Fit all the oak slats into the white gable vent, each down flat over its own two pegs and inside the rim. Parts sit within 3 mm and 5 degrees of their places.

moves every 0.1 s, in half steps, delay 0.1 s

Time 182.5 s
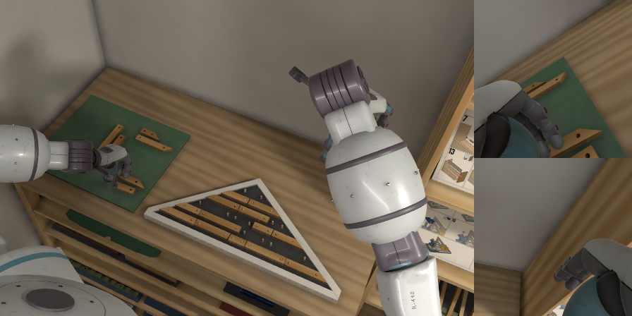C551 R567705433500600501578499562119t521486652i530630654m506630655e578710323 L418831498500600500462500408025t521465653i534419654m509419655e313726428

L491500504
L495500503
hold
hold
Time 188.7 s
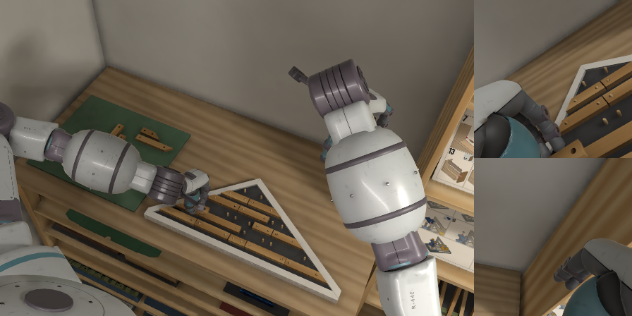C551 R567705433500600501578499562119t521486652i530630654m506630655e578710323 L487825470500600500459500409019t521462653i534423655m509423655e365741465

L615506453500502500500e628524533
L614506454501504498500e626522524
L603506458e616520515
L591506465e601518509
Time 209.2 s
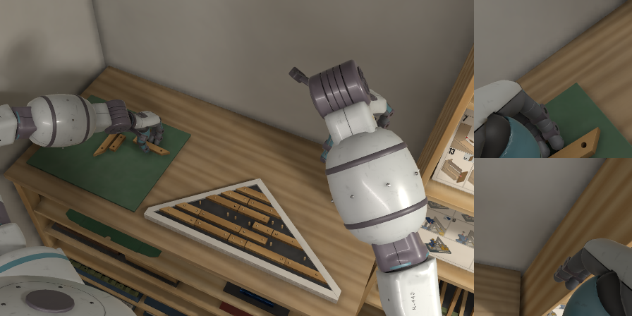C551 R567705433500600501578499562119t521486652i530630654m506630655e578711323 L439839541500600500452500412024t521464653i533420654m509420654e343737455

hold
Lt500496500i500504500m500505500
L500502500t500498499i500500499m500501499
Lt500496499i500501500m500501499
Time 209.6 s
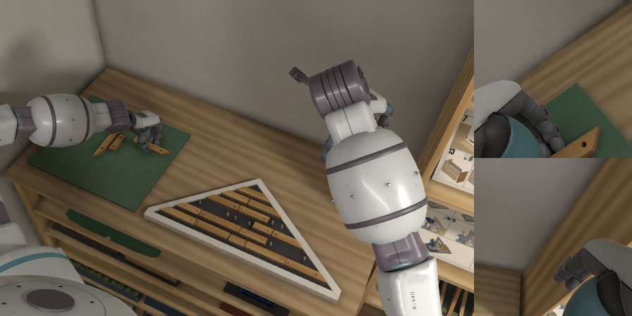C551 R567705433500600501578499562119t521486652i530630654m506630655e578711323 L439839541500600500452500412019t521463654i534423654m509423655e343737455

L502496501
L502488501i500501500
L502478501t500497499
L501468498
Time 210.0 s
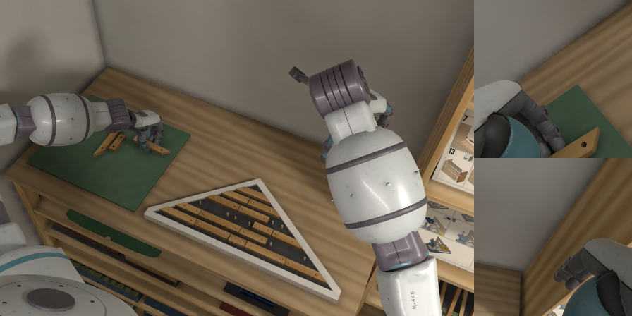C551 R567705433500600501578499562119t521486652i530630654m506630655e578711323 L439837541500600499452500412019t522462653i534422655m509423655e342737454

L504460495500508500500
L509456488500516500500
L518464478500530500500
L527474470500542500500
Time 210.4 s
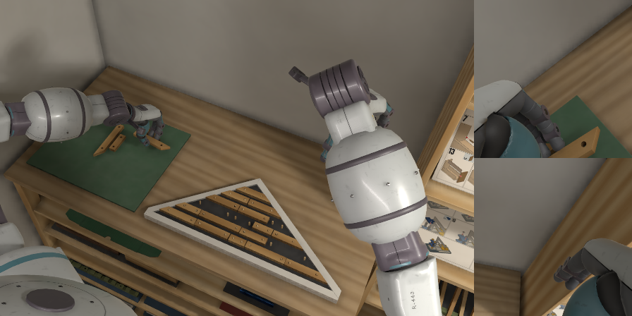C551 R567705433500600501578499562119t521486652i530630654m506630655e578710323 L441829539500600500441500419019t522462653i534422655m509423655e339735452

L533484463498552499500
L534488458498558499500
L537492454498562499500
L537494454498564499500
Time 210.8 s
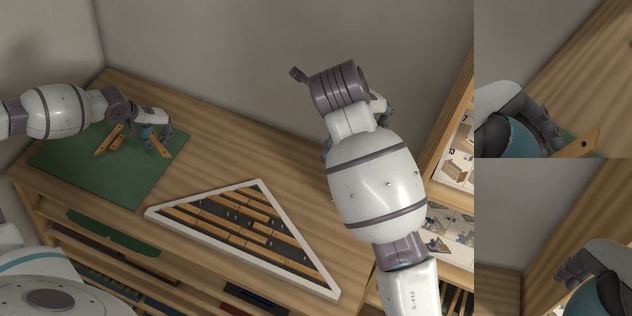C551 R567705433500600501578499562119t521486652i530630654m506630655e578711323 L449826530499600500414500449019t522462653i534422655m509423655e340735453

L539498455498564499500
L539500455498562499500
L539500455496562499500e539504523
L539498455496562499500
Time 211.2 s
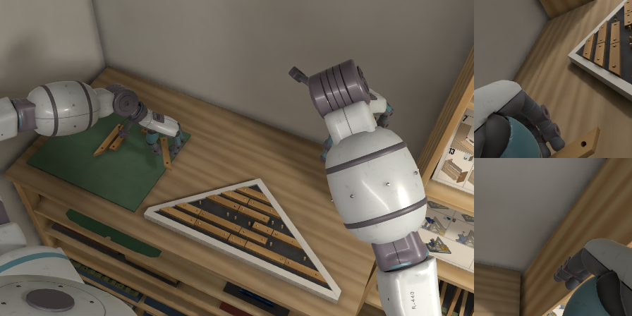C551 R567705433500600501578499562119t521486652i530630654m506630655e578710323 L456826520500600500400500493019t522462653i534422655m509423655e345737456

L539496455498564499500
L537502454498564501500
L537502454498562501500
L539500455498562501500
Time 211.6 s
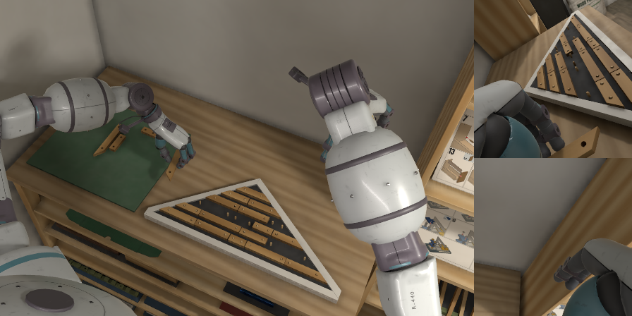C551 R567705433500600501578499562119t521486652i530630654m506630655e578710323 L465825511500600501408500538019t522462653i534422655m509423655e355739461

L539502455498564501500e565510526
L539502455498564501500e570508525
L539502455498562501500e570510523
L539504455498562501500e569510519
